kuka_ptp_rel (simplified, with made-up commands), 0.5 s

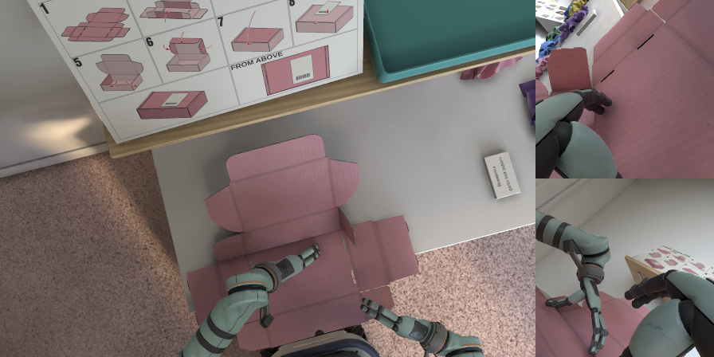R joints -2 5 6 139 90 -63 -32, 417 -125 71, 54 60 -59, 43 41 81, 81, tips 12 -10 103, 18 89 104, 3 90 105. L joints 60 29 -32 94 91 -92 4, 549 25 3, 1 1 -100, -26 97 0, 81, tips 12 31 89, 18 -110 90, 3 -110 90. Torso joints 130. Base. Camera 647 51 1184, 9 -2 -100, -25 -97 0

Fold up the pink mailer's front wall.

R: PTP_REL {A1 -11.16, A2 -2.52, A3 -14.35, A4 -9.40, A5 20.03, A6 18.12, A7 -46.62}
L: PTP_REL {A1 -0.22, A2 -0.98, A3 -0.01, A4 -3.27, A5 0.53, A6 0.74, A7 -3.44}
L: SET_thumb({thumb_x -1.9, thumb_y -1.0, thumb_z -0.1})
